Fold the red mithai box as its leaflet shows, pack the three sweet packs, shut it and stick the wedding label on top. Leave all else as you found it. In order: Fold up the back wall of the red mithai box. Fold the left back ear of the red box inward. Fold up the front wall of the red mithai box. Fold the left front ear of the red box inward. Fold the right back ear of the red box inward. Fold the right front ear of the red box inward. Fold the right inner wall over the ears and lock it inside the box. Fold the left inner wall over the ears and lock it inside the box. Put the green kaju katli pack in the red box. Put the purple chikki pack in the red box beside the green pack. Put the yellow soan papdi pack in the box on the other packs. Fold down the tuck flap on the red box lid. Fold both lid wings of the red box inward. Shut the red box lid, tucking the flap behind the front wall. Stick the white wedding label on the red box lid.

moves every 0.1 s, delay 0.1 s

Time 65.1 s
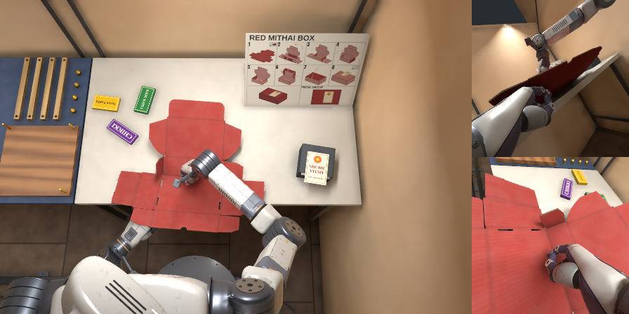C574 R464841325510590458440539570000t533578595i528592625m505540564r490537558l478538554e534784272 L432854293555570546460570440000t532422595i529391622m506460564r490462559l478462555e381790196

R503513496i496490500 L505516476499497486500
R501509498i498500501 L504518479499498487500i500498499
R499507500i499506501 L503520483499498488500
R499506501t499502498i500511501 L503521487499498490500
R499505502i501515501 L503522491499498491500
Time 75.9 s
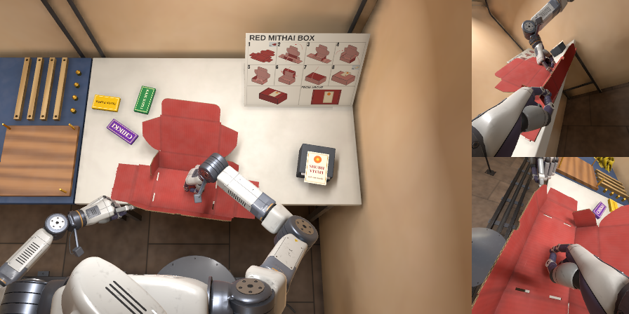C574 R471843320525594476412533534000t533578595i529611621m505540564r490537558l478538554e542780273 L397846303530594517417535457000t532422595i529391622m506460564r490462559l478462555e330769225

L523489524499517500500i499497499
Ri497485504 L527490518499518500500
Ri497484504 L530493511500519501500i500495498
L531496505500519502500
L530500500500518503500i501495498
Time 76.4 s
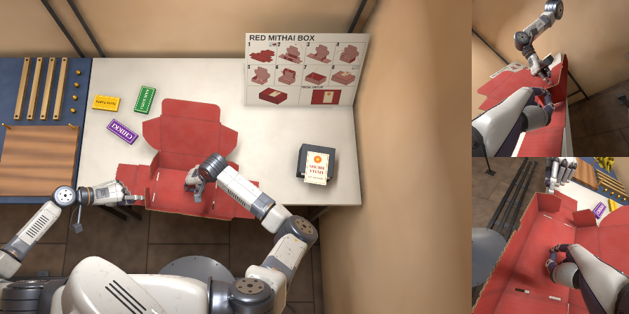C574 R471843320525594476412533533000t533578595i529610621m505540564r490537558l478538554e542780273 L407841313533594507408534482000t532422595i528393622m506460564r490462559l478462555e334774242

L527503496499517504500
L524507492499515506500
L520510490500513508500i501498499
L515510489500510507500
Ri496484505 L510509491500507506500i501500500
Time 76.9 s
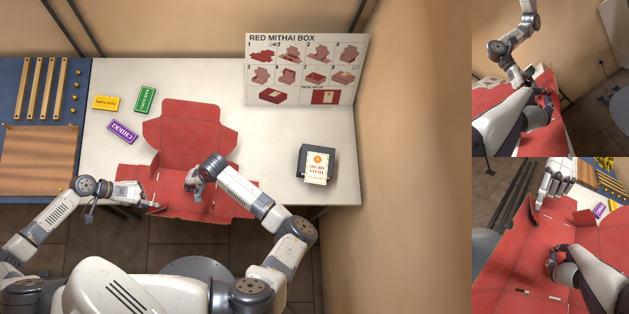C574 R471843320525594476412533533000t533578595i529610621m505540564r490537558l478538554e542780273 L419842310526597498404526507000t532422595i528388620m506460564r490462559l478462555e341777252

hold
L502503499i501501500
Li501502501
hold
Li501503501
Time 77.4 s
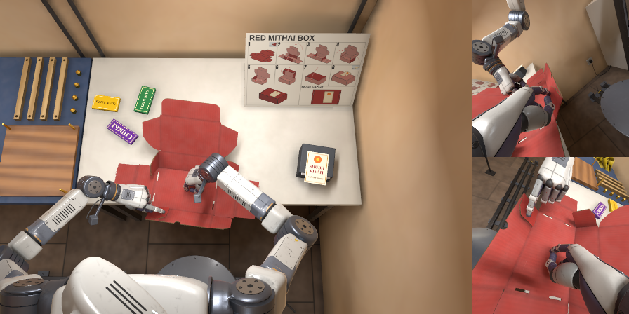C574 R471843320525594476412533533000t533578595i529610621m505540564r490537558l478538554e542780273 L421844307521598497403521513000t532422595i529388620m506460564r490462559l478462555e342778254

Ri496484504
Li501503501
L500500503i501503501
Ri496483504 L498497505
R508515495 L495491508i501503501
R507511496 L492484512i500502501e493491508
R504505497496501491500 L491479516500501501500
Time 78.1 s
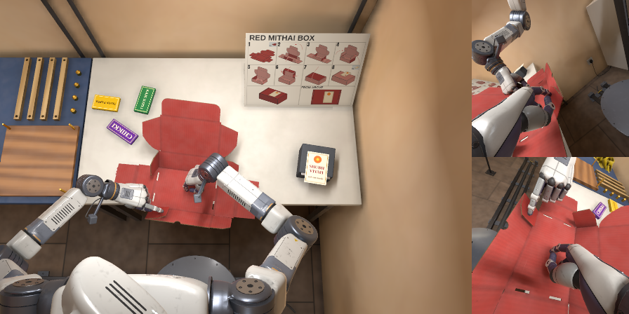C574 R471843320525594476412533533000t533578595i528610621m505540564r490537558l478538554e542780273 L420843308521598497403521513000t532422595i530391621m506460564r490462559l478462555e341777254

R501499498497502491500 L491476518
R498493499497503493500i498485504 L495474517500500502500i500499500
R495486501499503495500i499489502 L500472514500500504500
R501478502499506498500i502505499 L506475514501500505500i499498499
R517474500499512501500i502511498 L510483513501500506500
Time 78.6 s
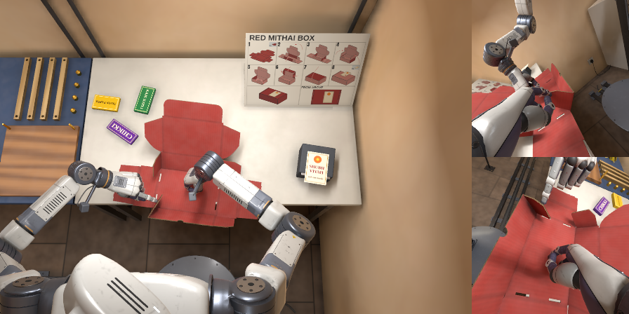C574 R470839320531591472415540536000t533578595i525591626m505540564r490537558l478538554e540779275 L418830316517598497402517514000t532422595i529391622m506460564r490462559l478462555e338772261

R535474498498517504500i503514497 L515496515501500506500
R546478496498519506500i502511497 L519507516501500505500
R550483497498518507500i501507498 L522515518501500505500
R550487498497517507500 L522517517501500504500
R551492501496514507500 L521519515501500504500
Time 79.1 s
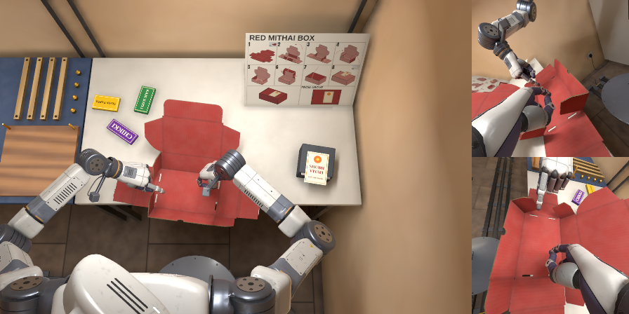C574 R487828318514592463425534556000t533578595i529609622m505540564r490537558l478538554e559774264 L425830324508600499401508514000t532422595i528390621m506460564r490462559l478462555e348775270

R553498504495511506500 L520521511501500504500
R554505507494507506500 L519523507501500505500
R554509510493505506500 L518522504501500504500
R548514517492503506500 L514519501500500503500
R537519528490501507500 L510515500500500502500
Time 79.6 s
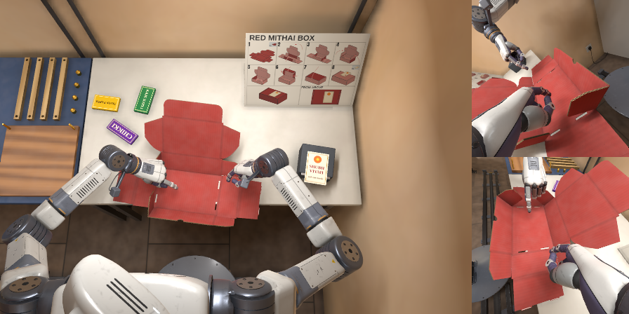C574 R510828320500589455430532564000t533578595i529610622m505540564r490537558l478538554e568768257 L434839328502600500401502514000t532422595i528390621m506460564r490462559l478462555e356778275

R523521533490500507500 L506509500
R514520532491499506500 L502505501
R508515522494499504500
R504507510
R501502502
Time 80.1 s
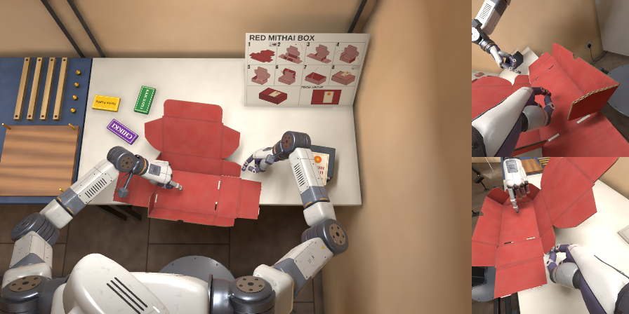C574 R521837333490581442427534559000t533578595i529610622m505540564r490537558l478538554e558770271 L436844328500600500401500514000t532422595i528390621m506460564r490462559l478462555e360779276

R501500499500500499500
hold
R500501501 L500500500500500501500
R502505502499500501500 L502500500501500504500
R504509503498500502500 L504499500501500507500
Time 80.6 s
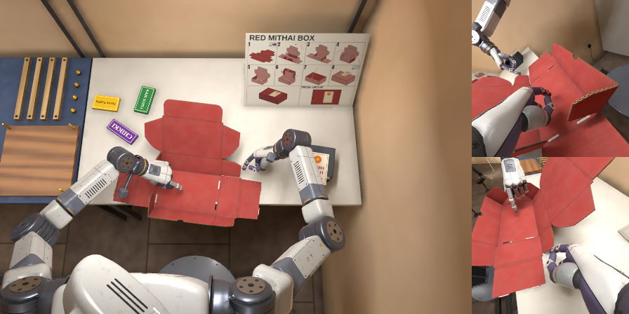C574 R522837333490581441427534559000t533578595i529610622m505540564r490537558l478538554e558770271 L436844328500600500401500514000t532422595i528390621m506460564r490462559l478462555e360779276

R503512504497500502500 L507497499501500511500
R499512504497500502500 L508497500502499514500
R492507501 L507501500502499512500
R485501496 L505506500501499508500
R483493488502498498500 L502510500500500504500
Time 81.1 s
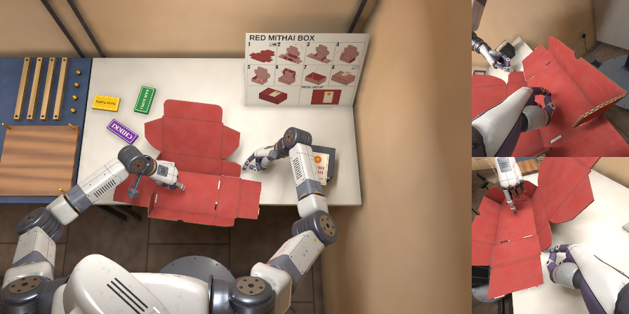C574 R521842334488578438426534558000t533578595i529610622m505540564r490537558l478538554e553771275 L439843328483599502402483513000t532422595i528390621m506460564r490462559l478462555e364778280

R485488481504497497500i500501499 L500512499
R485484477507496495500 L500512499
R484485477509496493500i501501499 L499514498
R480486481511495492500 L499514499
R477487485511495492500 Li500499500
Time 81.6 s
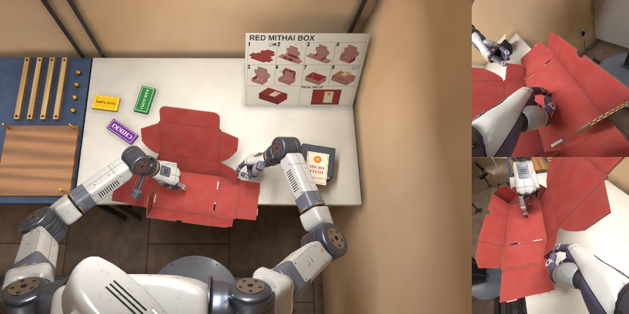C574 R513835325498584446426535557000t533578595i528610621m505540564r490537558l478538554e562771264 L439845328483598502402483513000t532422595i529392622m506459564r490462559l478462555e366779280

R473488491511495492500
R471490497510495493500i501501500 Li499498500
R470493504509495493500
R471497510508496494500 Li499497500
R473501515507497495500 Li499496499
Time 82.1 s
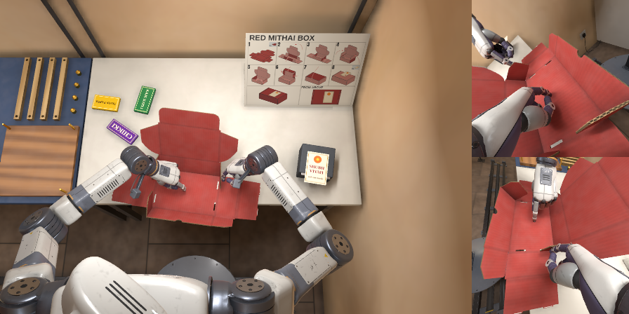C574 R502831322512591461426534557000t533578595i529610621m505540564r490537558l478538554e562771263 L439845328484599502402484513000t532422595i529393622m506460564r490462559l478462555e366779280

R476505519506497496500i501501500 Li499495499
R480510520506497495500
R484513521506497495500 Li498496498
R488513518506497496500i501502499 Li498495498
R493511515505498497500i500501499 Li498495497
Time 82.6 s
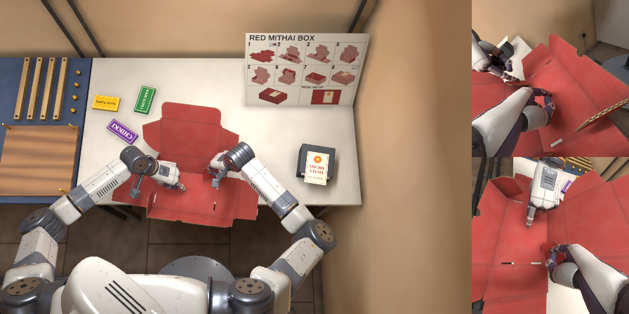C574 R490834331523594473426535557000t533578595i530609622m505540564r490537558l478538554e551775271 L439845328484599502402484513000t532422595i529391622m506459564r490462559l478462555e365779280

R497508508i500503498
R501503504i499502499
R505493496
R511483490 Li498496499
R519472482501499500500 Li498497499
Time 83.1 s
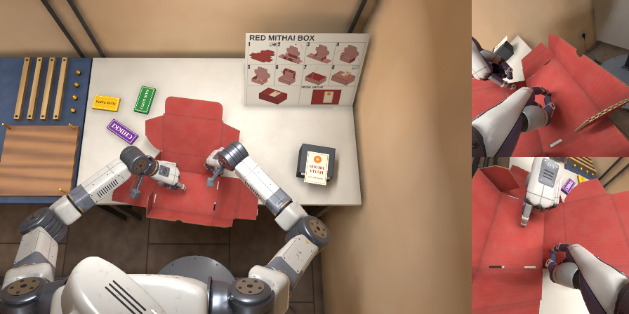C574 R489835333525594477426534558000t533578595i529611621m505540564r490537558l478538554e550776272 L439845328484599502402484514000t532422595i529391621m506460564r490462559l478462555e365779280

R526466478501498499500i499500500
R532464475503495497500i500499500 Li498496499
R535468474504494496500e540472479 Li498497500
R534482470505493496500
R532498466505493497500 Li498495499
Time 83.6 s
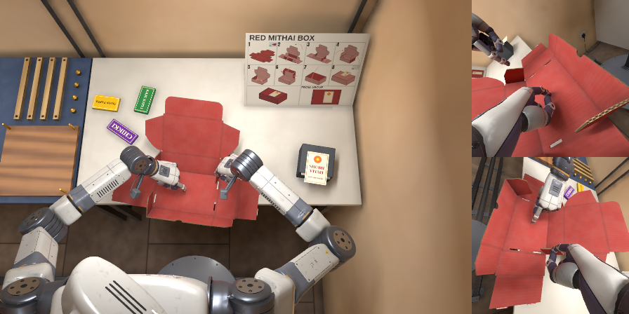C574 R501820322529594483424534555000t533578595i529610621m505540564r490537558l478538554e566767263 L439845328484599502402484514000t532422595i529392621m506459564r490462559l478462555e365779280

R529512461505493498500 Li498494498
R527520458505493499500
R525525455505493499500
R524527455506493499500
R517528456508494499500 Li499494498
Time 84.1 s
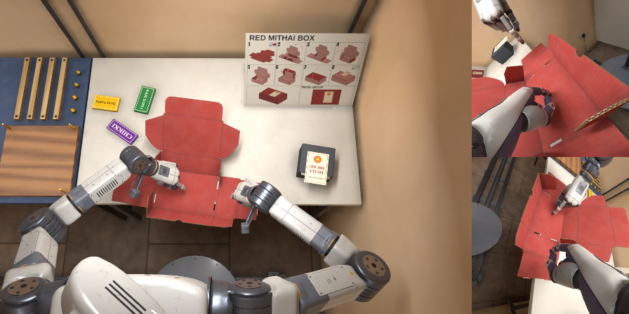C574 R516825301534594497418531549000t533578595i529610621m505540564r490537558l478538554e583751241 L439845328484599502402484514000t532422595i529391622m506460564r490462559l478462555e365779280

R510528456510494500500
R504525461509494501500 Li499494497
R502520470507495501500
R501512484504497501500 Li499493497
Li498494498
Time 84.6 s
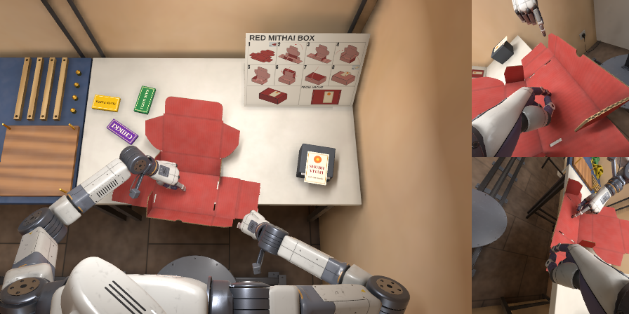C574 R519835284534593512414525545000t533578595i529610621m505540564r490537558l478538554e586745231 L439845328484599502402484514000t532422595i529390621m506460564r490462559l478462555e365779280

hold
R501501502
hold
R498503501
R492505501501501501500
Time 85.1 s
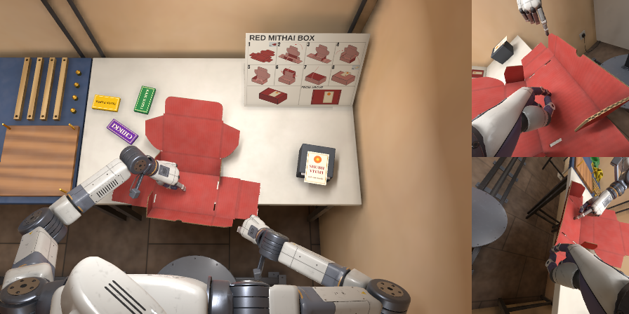C574 R519837282533593514414524545000t533578595i529610621m505540564r490537558l478538554e586745230 L439845328484599502402484514000t532422595i529390621m506460564r490462559l478462555e365779280

R485507503503500501500
R478509505505500502500 Li499493497
R478507510505499502500
R482502516505500502500
R489495523504500501500
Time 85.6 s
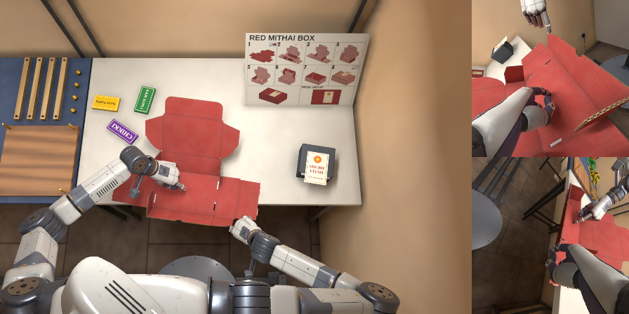C574 R511839283531593519413520546000t533578595i529610621m505540564r490537558l478538554e582754228 L439845328484599502402484514000t532422595i529390621m506460564r490462559l478462555e365779280

R493491527i500499501
R493489528500500501500i499499501
R490489528498500502500i499500500
R484490525496501503500
R478490521493502503500i499503499 Li499498499
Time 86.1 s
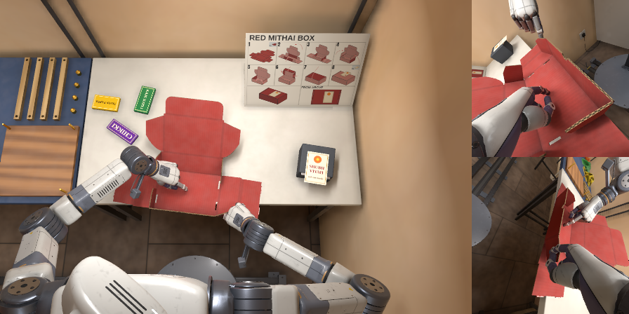C574 R506835295530593521413518546000t533578595i529607622m505540564r490537558l478538554e579759234 L439846328484599502402484513000t532422595i528385619m506459564r490462559l478462555e366779280

R473492514491502502500i499504499 Li500499500
R470494508490502501500i499505499 Li500502502
R468497501490501498500 Li500504502
R468499496491501495500i501504498 Li500502501
R470502492492501491500i501502499 Li500503501
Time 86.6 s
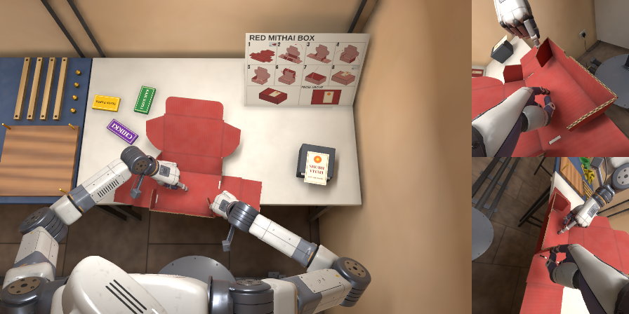C574 R494832300529595507414522546000t533578595i527610622m505540564r490537558l478538554e570770244 L439846328484599502402484513000t532422595i528384619m506459564r490462559l478462555e366779280

R472505489493501489500i502502499 Li500504502
R476506488493500489500 Li500505502
R482507489495500490500i502502499 Li500506503
R490505493496500493500i501500499 Li500507503
R496504496i502501499 Li500508503
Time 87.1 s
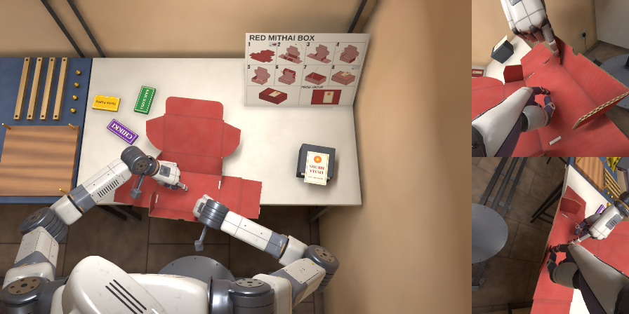C574 R481833294545589496420542543000t533578595i528612621m505540564r490537558l478538554e553783253 L440846328484599502402484513000t532422595i529385620m506459564r490462559l478462555e366779280

R503497502i502500499 Li500507503
R509489508i502500500 Li500508503
R518480516 Li500509503
R527473521500500499500
R536472523500499498500i500499501 Li500511504
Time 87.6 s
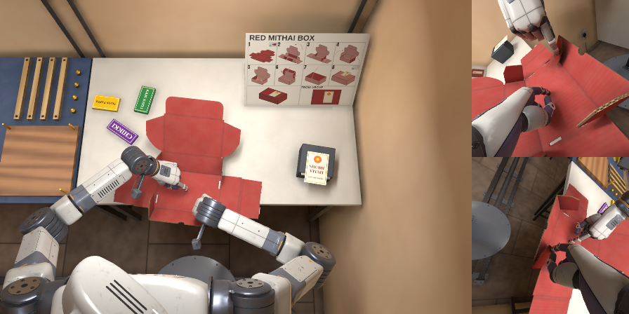C574 R484830296546589495421544542000t533578595i530611620m505540564r490537558l478538554e555781255 L440846328484599502402484513000t532422595i529386620m506459564r490462559l478462555e366779280

R544474522501499497500i499499501 Li500512504
R547483515502499497500 Li500513504
R547494505503499497500
R544507493504499496500 Li499513504
R542519482506499496500 Li499513504
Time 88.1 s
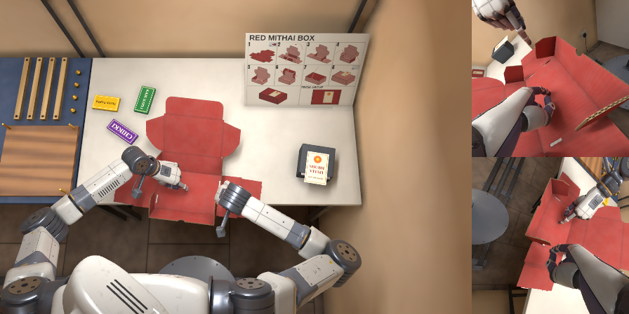C574 R504820304550587498422546543000t533578595i529610621m505540564r490537558l478538554e569769254 L440846328484599502402484513000t532422595i529388620m506459564r490462559l478462555e366779280

R538526475509499497500 Li499513504
R534528470511499497500 Li499514504
R528528467514499498500 Li500514505
R520526464517498498500
R513525466519498499500 Li500514505
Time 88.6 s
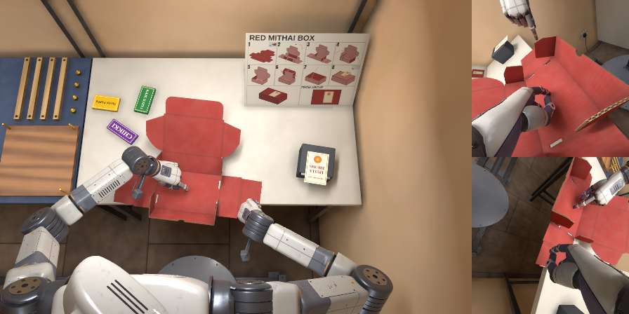C574 R522830292554583512424543549000t533578595i529610622m505540564r490537558l478538554e582755236 L441846328484599502402484513000t532422595i529389620m506460564r490462559l478462555e366779280

R508525473521498499500 Li499515504
R506525483521498500500
R503525490520498500500
R502523495518499500500
R500519498515499500500 Li500515504
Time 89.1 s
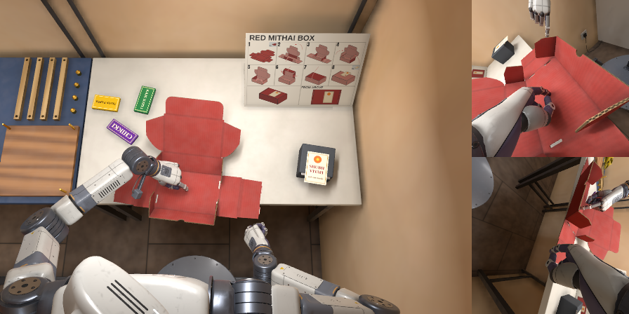C574 R526842281554574539423526558000t533578595i529610622m505540564r490537558l478538554e582754220 L441846328485599502402484513000t532422595i529389621m506459564r490462559l478462555e366779280

R500513499510499500500
hold
R500502502502500499500 Li500516505
hold
Li499516505
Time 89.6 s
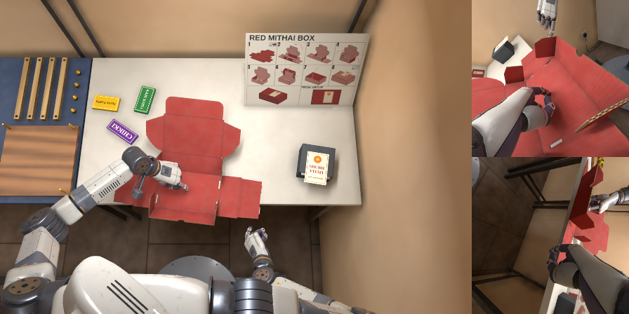C574 R526847280554567550422517561000t533578595i529610622m505540564r490537558l478538554e578758214 L441846328485599502402484512000t532422595i529389621m506460564r490462559l478462555e366779280

R500500502500500500500
R501502504504500503500
R503505508508500505500
R505509511512500508500e496505496
R506511514516500509500e493509497
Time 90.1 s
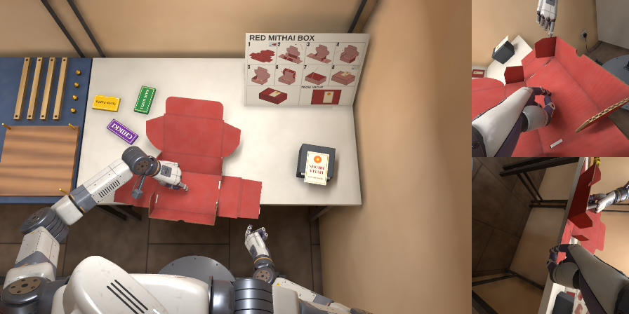C574 R527848281552566554422512562000t533578595i529610622m505540564r490537558l478538554e577759213 L441845328485599502402485513000t532422595i529389621m506459564r490462559l478462555e366779280

R507513516518500511500
R506514517518500511500
R505513518518499511500 Li499516504
R504511518518499512500
R502505513516500514500
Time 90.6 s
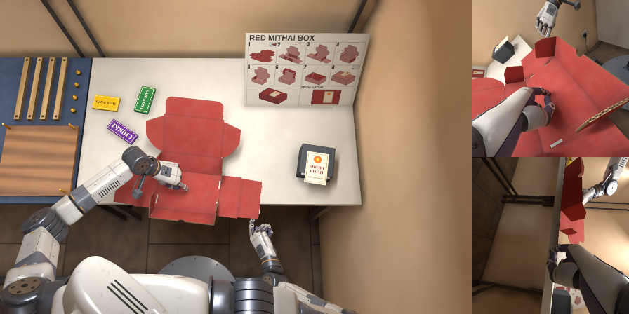C574 R529854289542556571423482561000t533578595i529610622m505540564r490537558l478538554e573765213 L441845328485599502402484513000t532422595i529389621m506459564r490462559l478462555e366779280

R501499509515500516500 Li500517504
R499495505513500516500
R498492504512500517500
R494485502509499518500
R490478502507498518500i499500499
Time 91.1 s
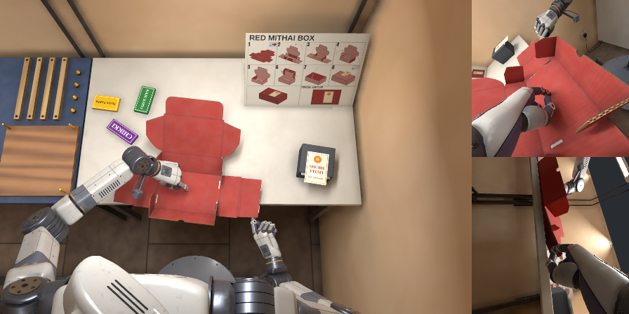C574 R529853293529546584431449552000t533578595i529610622m505540564r490537558l478538554e568772216 L441845328485599502402485512000t532422595i529390621m506460564r490462559l478462555e366779280

R484472502503497517500
R478469503500497516500
R471467504497498513500 Li499516504
R464467505495500510500i500501500
R459470506492501507500
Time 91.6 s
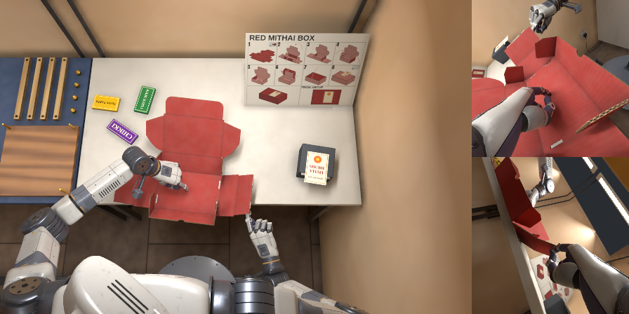C574 R521840294513548587446430547000t533578595i528608621m505540564r490537558l478538554e571768217 L441845328485599502402484512000t532422595i529390621m506460564r490462559l478462555e366779280

R455473507490502505500
R452479509487503504500i500502500
R450485509485505504500
R452492508484506505500i501502499
R454497506483507506500
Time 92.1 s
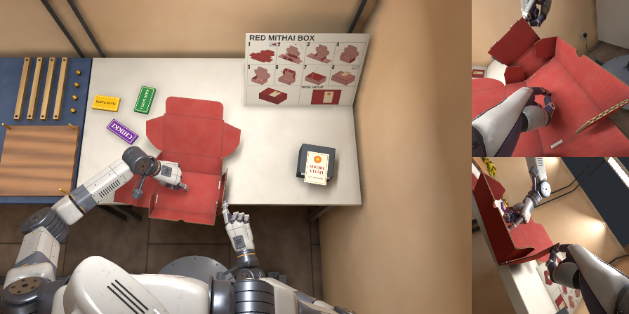C574 R499829297512564576456435562000t533578595i528610622m505540564r490537558l478538554e568770213 L441845328485599502402484512000t532422595i529390621m506459564r490462559l478462555e366779280

R461503505483506508500
R467507504485506509500
R477510502488505509500 Li499517505
R486510500491504508500
R496504496495504507500i502500500e498501499
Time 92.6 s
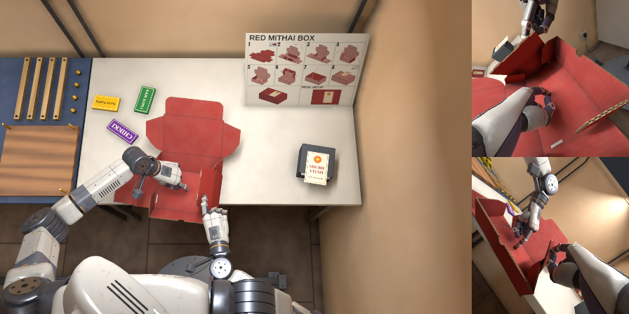C574 R481831298509583556472448581000t533578595i528612620m505540564r490537558l478538554e553782210 L441845328485599502402484512000t532422595i529390621m506459564r490462559l478462555e366779280

R502497491497504506500i502499501
R507491483497506508500
R509486478497507510500i502497501 L493511498
R513484475498508513500i501498501 L494507498i499517504
R515484473499509514500i501498501 L495502498
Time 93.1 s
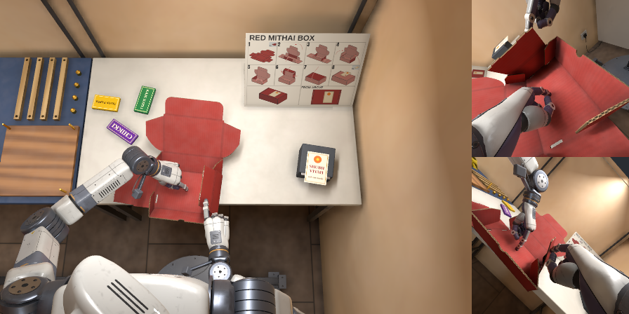C574 R482828292502586551486450585000t533578595i529611621m505540564r490537558l478538554e556779206 L441845328485599502402485513000t532422595i529390622m506460564r490462559l478462555e366779280

R519485471499509515500 L496495499501500506500
R522485471500509515500i500499500 L498487500i499512503
R530485478500509514500i499500500e528465492 L499477501504500501500i499509501
R537487486500509512500e531464501 L498468501507501496500i500492499
R543487494500508510500e533462509 L490461502512502493500i501488498
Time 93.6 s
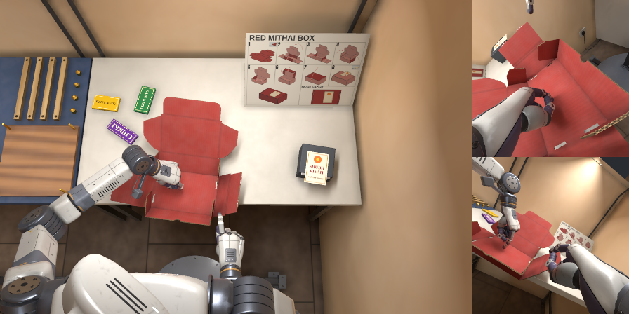C574 R491821279489585551510450586000t533578595i530609622m505540564r490537558l478538554e565766197 L440841328481598504403481512000t532422595i528407626m506459564r490462559l478462555e364778281

R543488498500508509500e532461512 L483456504515502492500i501488497
R536489500500506508500 L476453506517501492500i501492497
R527492500500505506500 L474454507517501493500i500494498
R515496500 L477460506515501494500
L483469505512501496500i500498499
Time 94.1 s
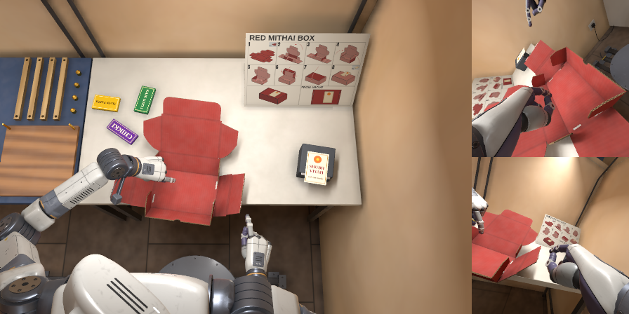C574 R510815277482583552527453584000t533578595i529610622m505540564r490537558l478538554e580748203 L432819331493596528401490511000t532422595i529392622m506459564r490462559l478462555e347772274

L490483503
L496494501502500499500
hold
hold
hold
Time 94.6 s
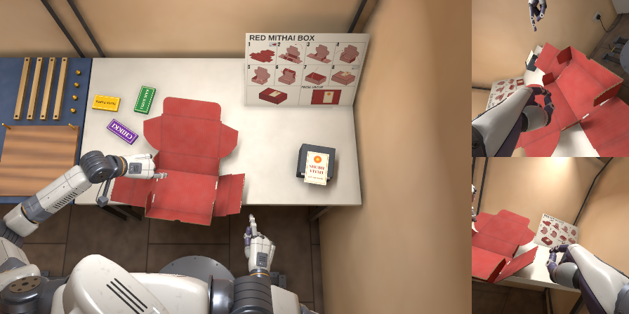C574 R511814277482583553528453584000t533578595i529610622m505540564r490537558l478538554e580747203 L428811332497593538401493510000t532422595i529390621m506459564r490462559l478462555e341769271

L500500500e503504498
Le510516491
Le519526484
L501501500e525532480
Le529531480
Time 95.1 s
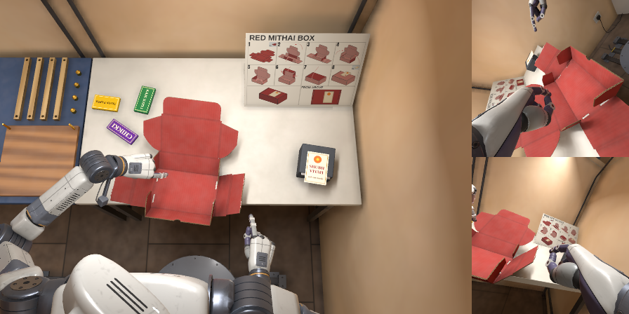C574 R511814277482583553528453584000t533578595i529610622m505540564r490537558l478538554e580747203 L428811333498593538401493511000t532422595i529390621m506459564r490462559l478462555e344774268

Le532531480
Le535529480
Le539527481
Le542524482
L500500500e534518487
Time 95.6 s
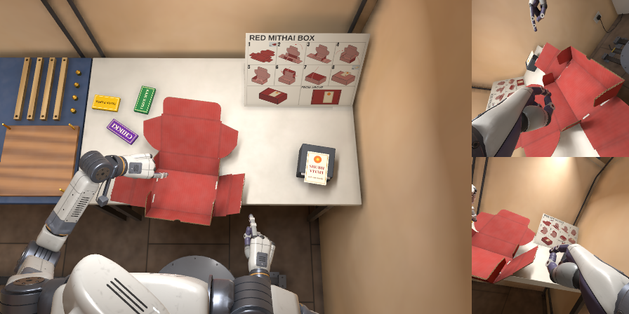C574 R511814277482583553528453584000t533578595i529610622m505540564r490537558l478538554e580747203 L428811333498593537401493511000t532422595i529390621m506459564r490462559l478462555e364790256

Le518509493
hold
hold
hold
hold
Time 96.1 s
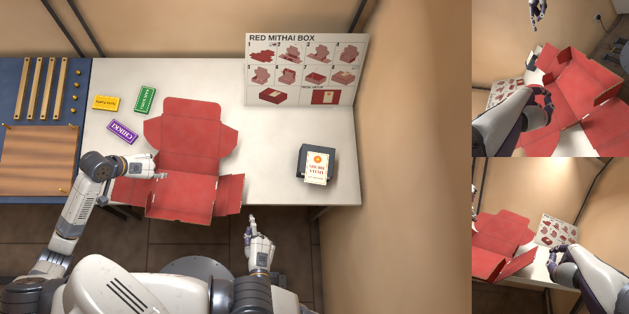C574 R511815277482583553528453584000t533578595i529610622m505540564r490537558l478538554e580747203 L428811333497593538401493510000t532422595i529390621m506459564r490462559l478462555e369792255

Lt501501501
Lt500511512i497500501m500500501
Lt496536528i492502502m500499505r500500502
Lt490563530i489504502m500498507r500499504l501500502
Lt486576517i491504502m501499506r500498506l501499503
Lt486557503i494503501m501499505
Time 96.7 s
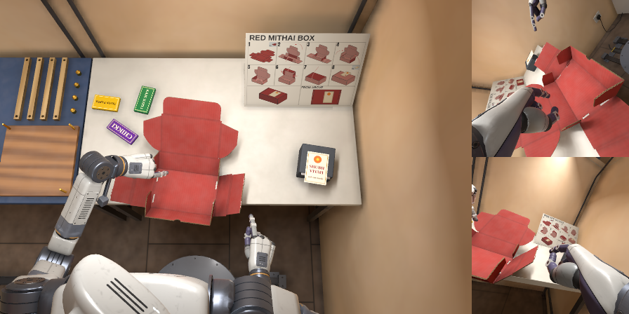C574 R511815277482583553528453584000t533578595i529610622m505540564r490537558l478538554e580747203 L428811333497593538401493510013t529454621i521392623m506459568r490462560l478462555e369792255

Lt491532495m500498504r500499503l501500502
hold
Lr500499501l500500501
Ll500499501
Rt500499502i499500500
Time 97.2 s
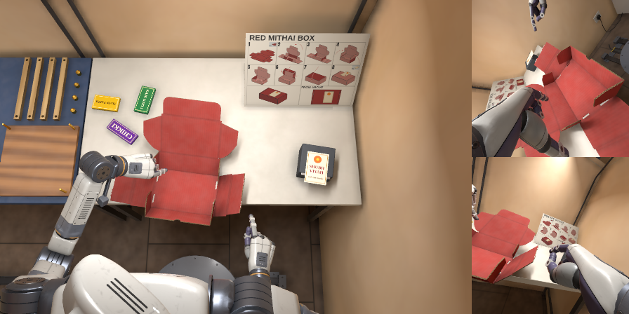C574 R511815277482583553528453584000t533578595i529610622m505540564r490537558l478538554e580747203 L428811333497593538401493510071t515512623i515395624m506456574r490460565l479462558e369792255

Rt499487514i496499501m500501501r500500501
Rt495461528i491498501m501501505l501500501
Rt488426528i489496502m501501506r500502504l501500502
Rt487432517m501502508r500501504
Rt487447502i495497501m500503506r500502506l500501504
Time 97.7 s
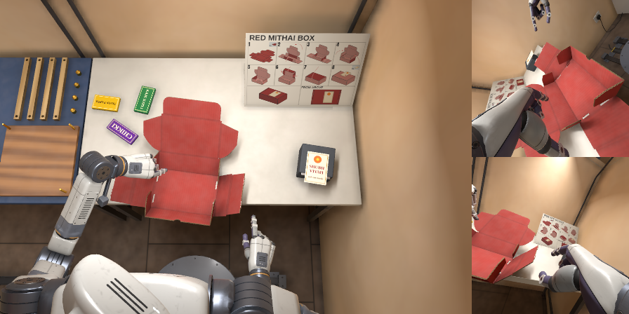C574 R511815277482583553528453584033t526527626i519608623m506541569r490538561l479538556e580747203 L428811333497593538401493510071t515512623i515395624m506456574r490459566l479461559e369792255

Rt492473495
hold
Rr500501501
hold
R501501505500501501500 L500502500501500500500t500482502i500516502
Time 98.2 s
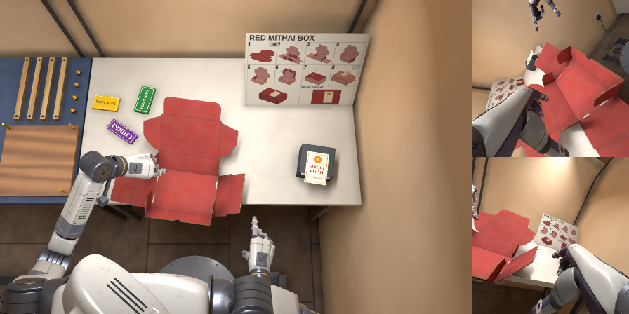C574 R511815277482583553528453584072t515488623i516605624m506544574r490540566l478539559e580747203 L428811333497593538401493510071t515512623i515395624m506456574r490459566l479461559e369792255

R504502514498502502500 L500505501502500500500
R507505526496503504500 L500511501504500501500t500484501i500514501
R509507538495503506500 L499517502505500501500t500488500i500510500
R508512542493503508500 L499522502507500501500t500487500i500510500
R504518540491501510500 L500523503508500501500t500485500i500510500
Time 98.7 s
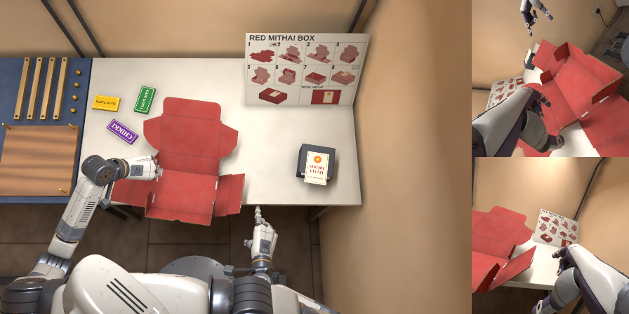C574 R514817288479584549534459585072t515488623i516605624m506544574r490540566l478539559e580749206 L428816333497590543401492510040t515490625i515415626m506456574r490459566l479461559e368793252

R500522531490498510500 L500521502507500501500i500510500
R499520522492497508500 L500515501505500501500t500491500i500512500
R499515513494497505500 L500509501t500493498i500511498m500500499
R499508506 L500504500t500499500i500505500m500500501
R499502501499500501500 L500501500501500500500t501492498i501511497m500500499
